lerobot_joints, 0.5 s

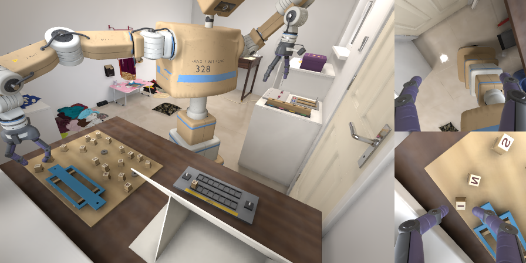R joints 83 95 -112 46 -67 22 -35, 98 -760 800, 0 0 -100, 18 98 0, 39, tips 0 -28 146, 0 28 146. L joints 149 27 -112 118 -71 47 -91, 308 201 1090, 0 0 -100, 0 -100 0, 126, tips 0 75 146, 0 -74 147. Torso joints 462. Base. Camera 802 -574 1292, -68 50 -54, 54 84 10
{"right_j1.pos": 82.7, "right_j2.pos": 95.1, "right_j3.pos": -112.4, "right_j4.pos": 45.8, "right_j5.pos": -66.9, "right_j6.pos": 22.0, "right_j7.pos": -34.7, "right_grip.pos": 31, "right_thumb_x.pos": 0.0, "right_thumb_y.pos": -27.7, "right_thumb_z.pos": 145.6, "right_index_x.pos": 0.0, "right_index_y.pos": 27.8, "right_index_z.pos": 146.4, "left_j1.pos": 148.7, "left_j2.pos": 26.8, "left_j3.pos": -112.2, "left_j4.pos": 117.7, "left_j5.pos": -71.1, "left_j6.pos": 46.7, "left_j7.pos": -91.2, "left_grip.pos": 100, "left_thumb_x.pos": 0.0, "left_thumb_y.pos": 74.6, "left_thumb_z.pos": 146.0, "left_index_x.pos": 0.0, "left_index_y.pos": -74.0, "left_index_z.pos": 146.6, "t1.pos": 461.9, "forward.pos": 0.0, "left.pos": 0.0, "turn_left.pos": 0.0}

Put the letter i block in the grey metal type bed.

{"right_j1.pos": 81.4, "right_j2.pos": 95.0, "right_j3.pos": -117.1, "right_j4.pos": 49.1, "right_j5.pos": -60.2, "right_j6.pos": 24.0, "right_j7.pos": -30.8, "right_grip.pos": 31, "right_thumb_x.pos": 0.0, "right_thumb_y.pos": -28.6, "right_thumb_z.pos": 145.6, "right_index_x.pos": 0.0, "right_index_y.pos": 27.4, "right_index_z.pos": 146.3, "left_j1.pos": 148.7, "left_j2.pos": 26.7, "left_j3.pos": -112.2, "left_j4.pos": 117.6, "left_j5.pos": -71.1, "left_j6.pos": 46.7, "left_j7.pos": -91.2, "left_grip.pos": 100, "left_thumb_x.pos": 0.0, "left_thumb_y.pos": 74.6, "left_thumb_z.pos": 146.0, "left_index_x.pos": 0.0, "left_index_y.pos": -74.0, "left_index_z.pos": 146.6, "t1.pos": 461.8, "forward.pos": 0.0, "left.pos": 0.0, "turn_left.pos": 0.0}
